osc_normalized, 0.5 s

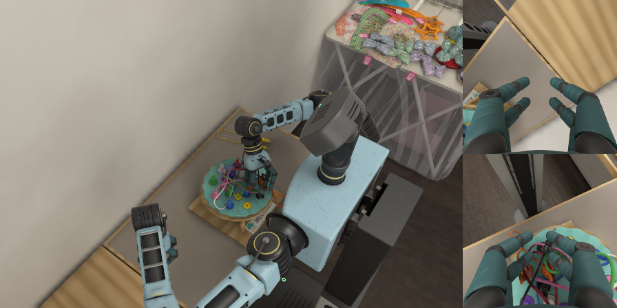R 274 -71 173, -47 22 -86, 43 90 0, 18, tips 19 -17 131, 19 17 131, -19 20 131, -19 -17 131. L 363 337 230, 0 0 -100, 68 73 0, 30, tips 18 23 131, 19 -23 131, -19 -23 131, -19 23 131. Base. Camera -99 628 1360, 36 -50 -79, -81 -59 0

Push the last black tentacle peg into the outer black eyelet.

[0.081, -0.011, 0.148, 0.000, 0.000, 0.000, 0.66, 0.000, 0.000, 0.000, 0.000, 0.000, 0.000, 0.000, -0.006, 0.000, 0.000, 0.000, 0.000, 0.000, 0.000, 0.000, 0.000, 0.000, 0.000, 0.47, 0.000, 0.000, 0.000, 0.000, 0.000, 0.000, 0.000, 0.000, 0.000, 0.000, 0.000, 0.000, 0.000, 0.000, 0.000]
